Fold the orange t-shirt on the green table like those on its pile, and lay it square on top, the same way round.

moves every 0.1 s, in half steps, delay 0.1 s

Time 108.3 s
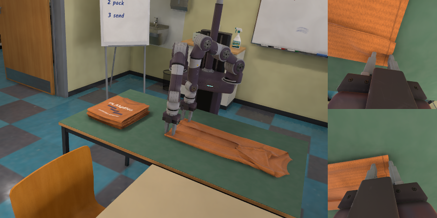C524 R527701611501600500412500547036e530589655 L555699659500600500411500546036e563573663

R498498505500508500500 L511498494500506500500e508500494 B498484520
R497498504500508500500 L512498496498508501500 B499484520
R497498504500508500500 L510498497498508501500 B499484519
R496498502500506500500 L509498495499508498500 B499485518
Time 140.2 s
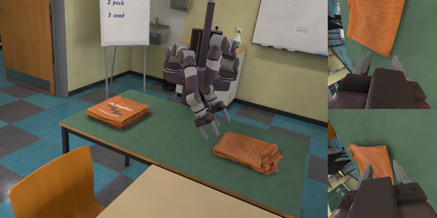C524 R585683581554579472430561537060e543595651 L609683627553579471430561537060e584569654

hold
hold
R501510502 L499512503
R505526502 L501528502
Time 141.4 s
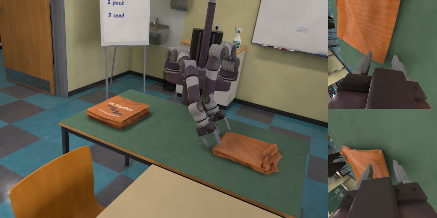C524 R589697579553580472430560537060e546609650 L612697625554579472430561537060e583582648

R515502494 L515502494
R515500494 L513500495
R513500495 L511498494
R512500493 L511498494
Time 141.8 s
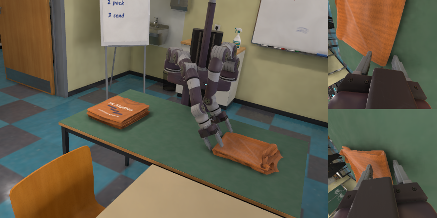C524 R592698578553580472430560538060e547612650 L615698624554579472430561537060e586583646

R512500493 L513498495
R515500494 L515498494
R515500494 L512498493
R513500495 L511498494
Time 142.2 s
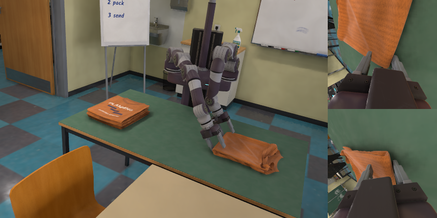C524 R595698576553580472429560538060e549615650 L618698622553580472430561537060e589583644

R508500498
hold
hold
L501500502
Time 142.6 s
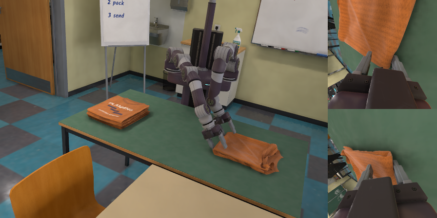C524 R596698576553580472429560538060e549618650 L619698621554580471430561537060e590583644

hold
R501500502499498498492 L499500503500500500492
R499502503
R496504502499500498491 L497502504500498500492
R495500503 L496504505
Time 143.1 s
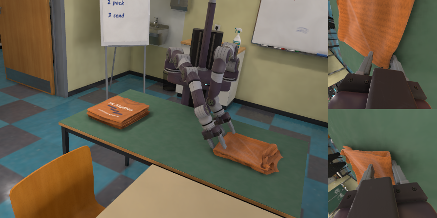C524 R596698576554580472429560537043e549618650 L619698621554580472430561537044e590583644

R496502505499500498492 L495504503500500500492
R496502505 L496504505
R496502505500500500490 L496504505500500500490
R497502504498500501490 L497504504500500500490
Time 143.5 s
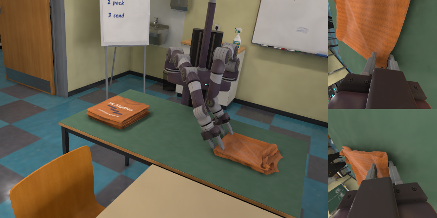C524 R596699576554579472430561537025e549618650 L618700622554580472429561537026e589584644

R499504503498500501492 L499504503500500500492
R499504503
R499504503500500500492 L498504501500500500492
R499502503 L498504501
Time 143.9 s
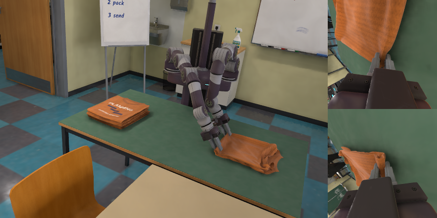C524 R595700576554579471430561536012e549619650 L618701622554580472429561537012e588586644

R499504503500500500494 L501504502500500500494
R499504503500500500494 L501506502500500500494
R497506504502500499495
R497506504502500499495
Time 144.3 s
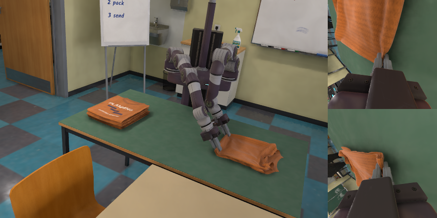C524 R595701576554579471430562536009e548620650 L618701622554579472430561536008e588586644

R497506504501500502495
hold
hold
hold
hold
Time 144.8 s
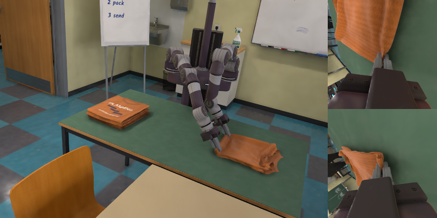C524 R595701576555579471430562536008e548621650 L618701622554579472430561536008e588587644

hold
R498504505 L501502502
R498496505e500494500 L501492502e504492498
R498482505e500482500 L501480502e504478498
R497468504e500468500 L499468503e502468499
R499454503e499456498 L499456503e503456501
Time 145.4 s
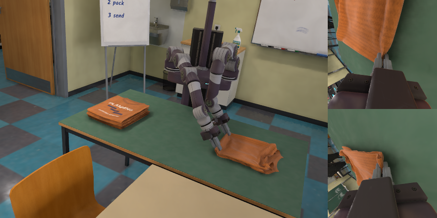C524 R595699576554579472430561536008e548618650 L618699622554579472430561537008e588584644

R499448503e499452498 L499450503e503452501
R499452503e500458500 L499454503e502456499
R499456503e498462501 L499456503e500460500
R499456503e498462501 L499456503e500460500
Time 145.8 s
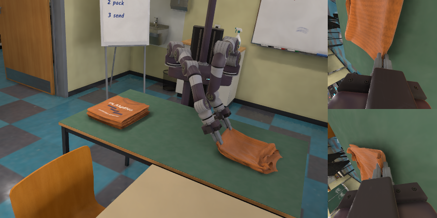C524 R595689576554579472430561537008e548608650 L618689622554580472429561537008e589574644

R499456503e498462501 L499458503e501460497
R499456503e498462501 L499458503e501460497
R499456503e498462501 L499458503e501460497
R499452503e498458501 L499454503e502456499
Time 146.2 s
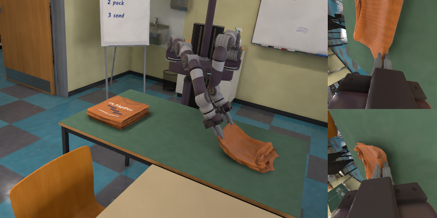C524 R595679576554579472430561537008e548596650 L618679622554580472429561537008e588563644

R499454503e498460501 L499456503e502458499
R499458503e498466501 L498458501e501462497
R497458504e498464501 L500456500e501460497
R497456504e497460499 L501456502e502458499
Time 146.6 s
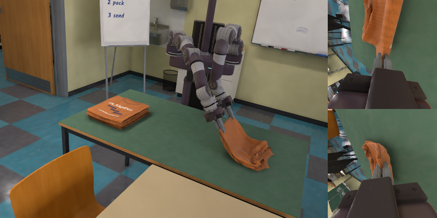C524 R595670576554579472430561537008e548589650 L617671622554580472429561537008e588556644

R499458503e499464498 L499460503e502462499
R500462504e500470500 L499464503e499466498
R499468503e497476504 L499468503e500470496
R499478503e496488502 L499478503e499480494
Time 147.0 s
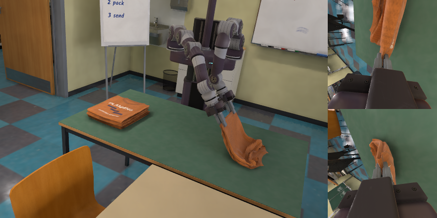C524 R595662576554579472430561537008e548580650 L618662622554580472429561537008e589547644

R499490503499500498500 L499490503
hold
hold
hold
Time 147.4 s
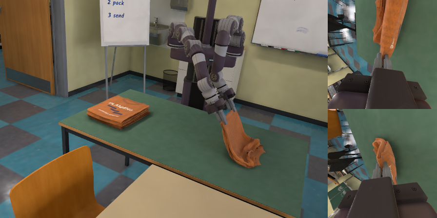C524 R595659576554579472430561536008e548579650 L618660622554580472429561537008e588545643

hold
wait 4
R496496505 L497496504
R485492510 L493490508
R475486518501500502500 L486486512499502503500
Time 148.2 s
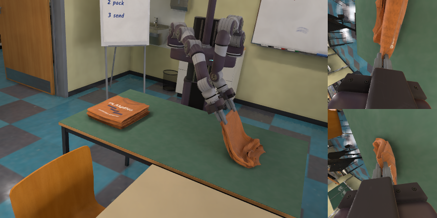C524 R595659576554579472430561536008e548578650 L617660622554580472429561537008e588544643

R473484521502500504500 L479484516
R472482520 L475482518500500504500
R470482521501500502500 L475482520501500506500
R471482522502500504500 L472482520500502509500
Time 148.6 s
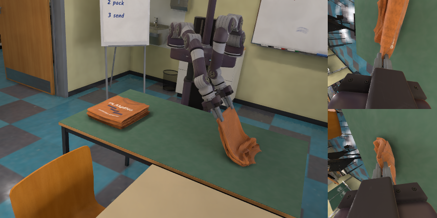C524 R589656580553580472429560537008e545567650 L613656625551581472428559537008e585539647

R471480522 L471482522500502513500
R469478523502500504500 L471480522501502515500
R468476524503500505500 L469478523502502517500
R468476524504500507500 L468478524501504520500
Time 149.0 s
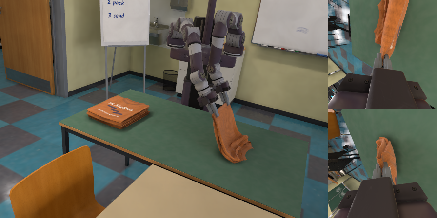C524 R583652584551581472428558538008e543557651 L606652630542586471423551539008e584532652

R467476527506498506500 L468478524502504524500
R467476527506498506500 L468476524501504527500
R464476526505500509500 L466474525502504529500
R464474526506500511500 L465474528503504530500
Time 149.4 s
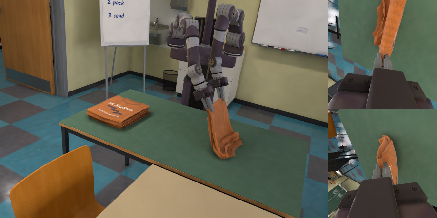C524 R576648589548584475425554539008e540551653 L600648634528591471417538541008e587526657

R465472528507500512500 L465474528502504533500
R463472529507500512500 L465474528502504533500
R463472529508500514500 L465472528504504532500
R465474528508500514500 L467472527504504529500
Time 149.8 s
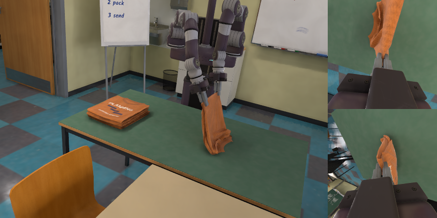C524 R568643594541589478422546541008e538541655 L592643640505596471412518544008e596519668

R471476522507500512500 L472476524504504520500
R476480519506500511500 L476480519503502514500
R477484517506498511500 L476480515502502512500e520496537
R475480518506498511500 L475478520503502510500e512492530
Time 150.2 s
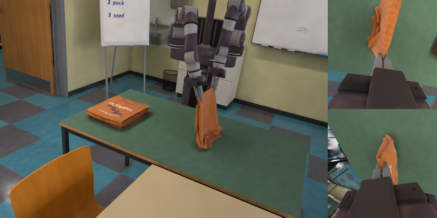C524 R562637600532593483418537543008e537533658 L585638645488596474411501546008e606517683

R470476525508500514500e499484503 L470474525506502506500e503484523
R466472530509500516500e501488506 L466472530506500503500e496480518
R466470530507500517500e498490510 L464470531508500502500e487474509
R466470530507500517500 L464470531511502499500
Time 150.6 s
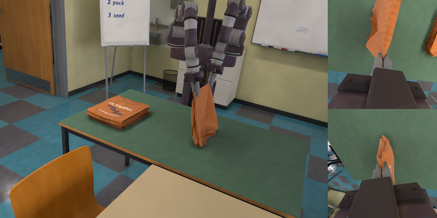C524 R556633604525596488415528544008e536529660 L581633649484596477412497547008e605514685

R468470529507500517500 L462470532512502496500
R469472530509500516500 L462470532513500495500
R470472529509500516500 L467472531514500492500
R472470529508502514500 L469474530513502491500
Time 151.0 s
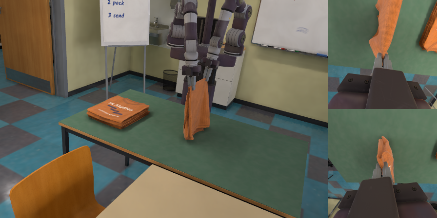C524 R548626611513599493412514546008e535521666 L573626656487598486412495547008e601507687

R472472529508504514500 L472474529513504491500
R469472530507506512500 L477474526513508491500
R467474531506512511500 L483474523510512490500
R463474533505516509500 L488474520509516491500
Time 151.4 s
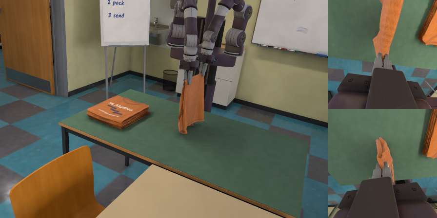C524 R542621617504600497413505550008e534516670 L568621661495600495413498550008e599505689

R463474536504520507500 L493476517508520494500
R462476539504524503500 L498478513504524495500
R463476540503528501500 L500478509502528499500
R464478542501532502500 L504478507502530499500
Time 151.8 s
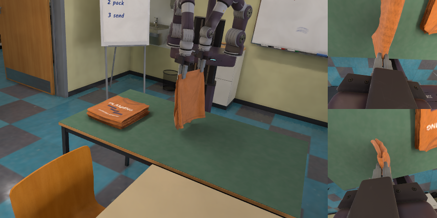C524 R535616623501600499421501561007e531511675 L566616664500600499421500561008e599503690

R465478544501532502500 L505478504502532499500
R465478544501534502500 L505480502500534500500
R467480545501536502500 L506482499500534500500
R471482547503536501500 L506482494499534498500
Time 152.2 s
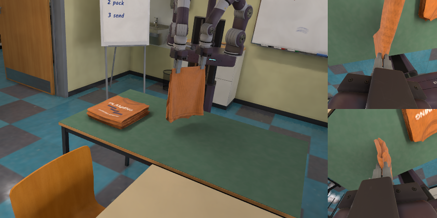C524 R527612633500600499438501578007e527505682 L567612664500600500438500579007e602501692

R474484548503534501500 L505482493499534498500
R477484546501534502500 L503484494500534500500
R481484544501534502500 L503486494500532500500
R484486543500532500500 L503486494499530498500
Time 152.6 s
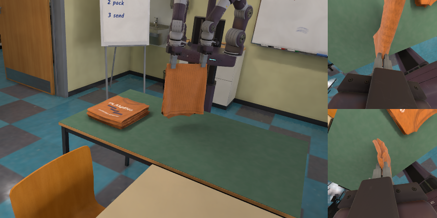C524 R520608644500600499463500593007e525500693 L568608663500600500464500593007e604499693

R487486543500530500500 L501488493497530499500
R489488542503528501500 L501490493498528501500
R491490539503526501500 L502490495500526500500
R494490535500524500500 L500490496500524500500
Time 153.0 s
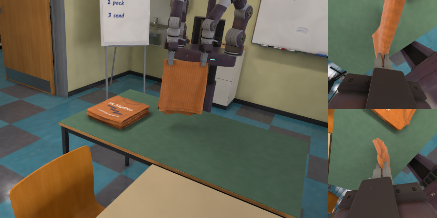C524 R517606653500600500484500599007e524497700 L568606661500600500485500599007e605499693

R495490532500522500500 L498492496499520498500
R495492530501520502500 L499492498499518498500
R496492527501516502500 L499492498500516500500
R499492523500514500500 L500492500500514500500
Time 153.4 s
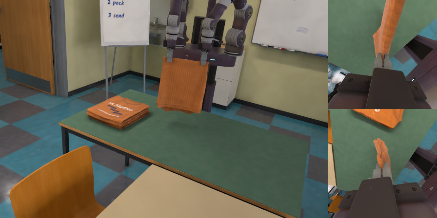C524 R516604660500600500500500600007e524495706 L567604660500600500500500600007e605498693

R500494521500512500500 L501494502500512500500
R500494521500510500500 L499494503500510500500
R501494518500508500500 L499496503500508500500
R500496513501506502500 L500496504500506500500
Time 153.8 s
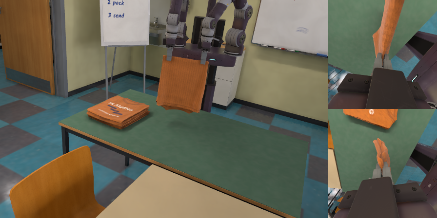C524 R516603663500600499507501600007e525494709 L567603660500600500508500600007e605498693

R501496511501504502500 L501496506500504500500
R501496511500504500500
R500496509 L503498505500502500500
R501498506 L501498506
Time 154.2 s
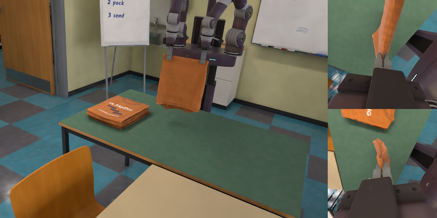C524 R516603666500600499511501599007e525493712 L567603660500600500511500599007e605498694

hold
hold
hold
hold
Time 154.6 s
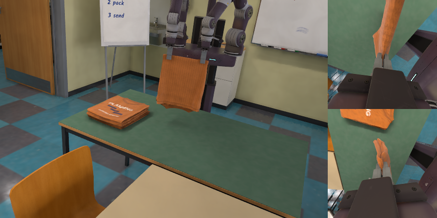C524 R516602667500600500511500599007e525493712 L567603661500600500511500599007e606498694

hold
L504498503
hold
hold
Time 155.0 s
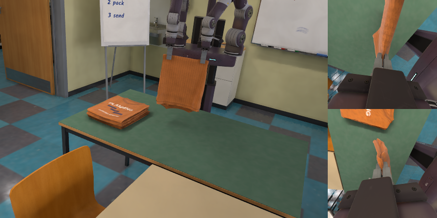C524 R516602667500600500511500599007e525493712 L567603661500600500511500599007e606498694

hold
hold
hold
hold
hold
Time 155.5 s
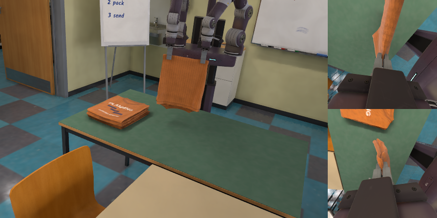C524 R516602667500600500511500599007e525493712 L567603661500600500511500599007e606498694

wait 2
B500499499
B498492491
B494480477
B489468463
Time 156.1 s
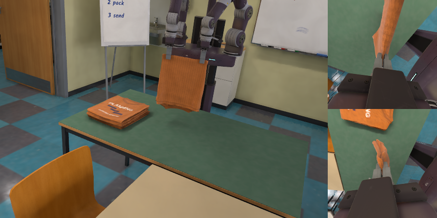C524 R514602668499600500513500599007e524493713 L565603662499600500513500599007e604498695

R487500509 B486457451
B483449442
L496498505 B481444436
B480443433
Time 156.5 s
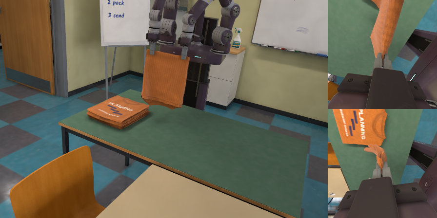C524 R481603695500600500531500595007e500493738 L530603679500600500531500595007e575498704

L507498501 B480445435
B482449440
B485457449
B489467461
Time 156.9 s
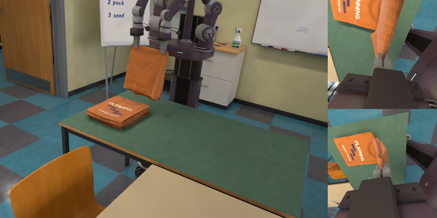C524 R459603723500600499546501589007e486493759 L504603700500600500546500589007e555498715

B493478475
hold
R507498492503502501500
R505498493
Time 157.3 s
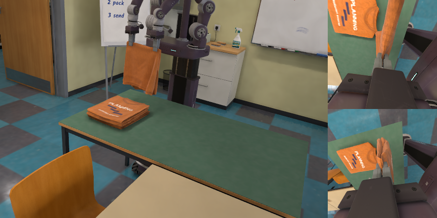C524 R451603735500600499552501586007e479493772 L496603709500600500552500586007e545498722

L501500497500502500500
hold
hold
hold
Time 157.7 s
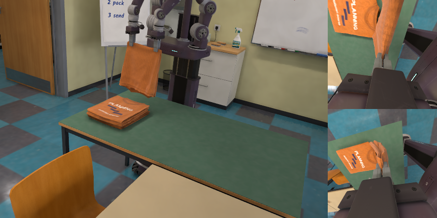C524 R452603734500600500552500586007e479493771 L496603707500600500552500585007e545498722

hold
hold
hold
hold
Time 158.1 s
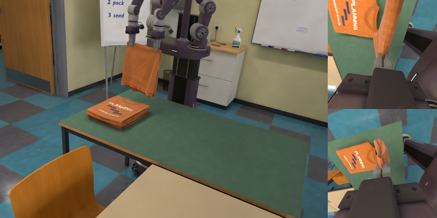C524 R452603734500600500552500586007e479493771 L496603708500600500552500585007e545498722

hold
hold
hold
hold
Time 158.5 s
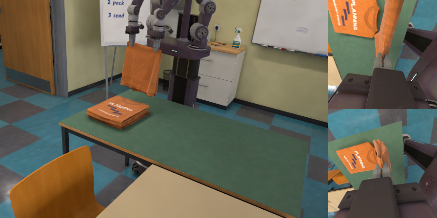C524 R452603734500600500552500586007e479493771 L496603708500600500552500585007e545498722

hold
hold
hold
hold
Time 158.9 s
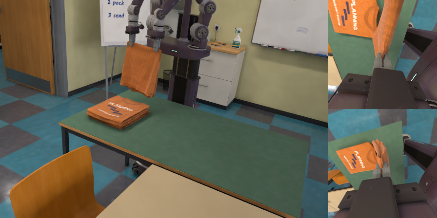C524 R452603734500600500552500586007e479493771 L496603708500600500552500585007e545498722

hold
hold
hold
hold
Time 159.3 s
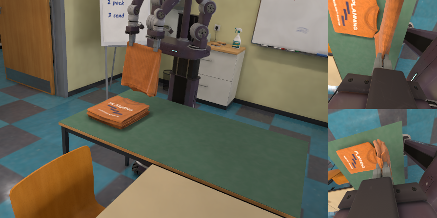C524 R452603734500600500552500586007e479493771 L496603708500600500552500585007e545498722

hold
hold
hold
hold
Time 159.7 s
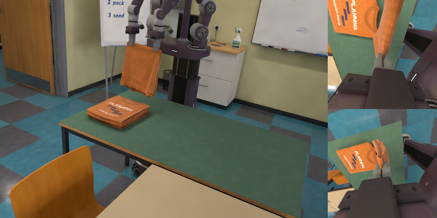C524 R452603734500600500552500586007e479493771 L496603708500600500552500585007e545498722

hold
hold
hold
hold
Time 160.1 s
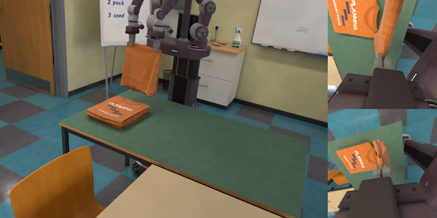C524 R452603734500600500552500586007e479493771 L496603708500600500552500585007e545498722

hold
hold
R501506502e500508500 L501506502e500508500
R501520502e500522500 L501520502e500522500
R502536499e499536498 L502536499e500536500
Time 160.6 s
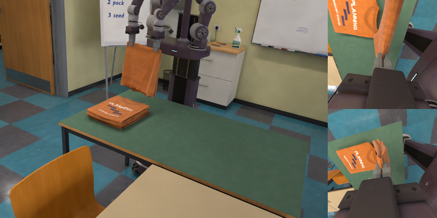C524 R452603734500600500552500586007e479494771 L496603708500600500552500585007e545499722

R502548499e497544495 L502548499e496544497
R500552500e495546496 L502552499e495546498
R501546502e499544498 L503546501e497544499
R501538502e501542502 L501538502e503542501
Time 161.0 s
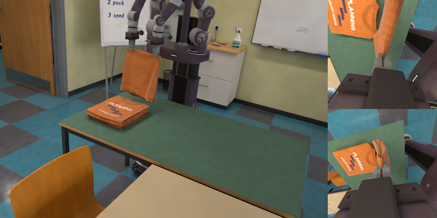C524 R452615734500600500552500586007e478505770 L496615708500600500552500585007e544510721

R503536501e502540504 L501536502e503540501
R503538501e501542502 L503538501e500540500
R500532500e503540505 L502534499e504538500
R500518500e505528509 L502520499e508530502
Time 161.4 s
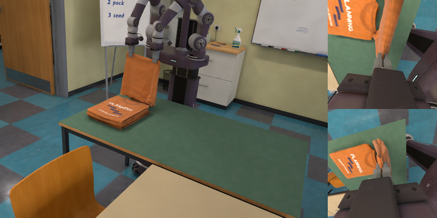C524 R452623734500600500552500586007e478512770 L496623708500600500552500585007e544517722

hold
hold
hold
hold
